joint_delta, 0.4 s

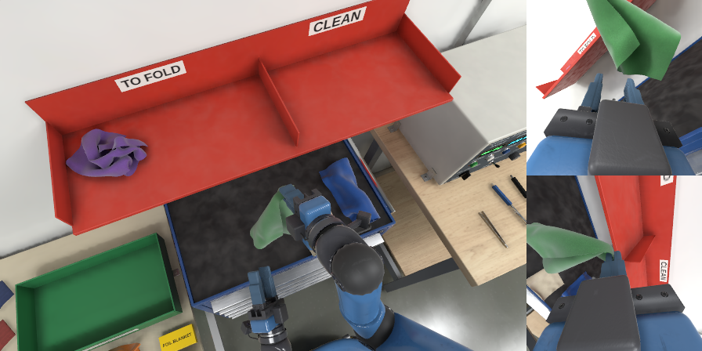R joints -33 44 119 -23 -104 -76, 613 27 393, 86 10 -49, 50 -6 86, 2. L joints -12 -20 122 37 6 -92, 517 134 186, 95 -15 29, 15 -60 -78, 40. Torso joints 740. Base. Camera 390 156 991, 42 -14 -90, -37 -93 -2

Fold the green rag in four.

R488506483481511507499 L469518454476594437500 B500500500
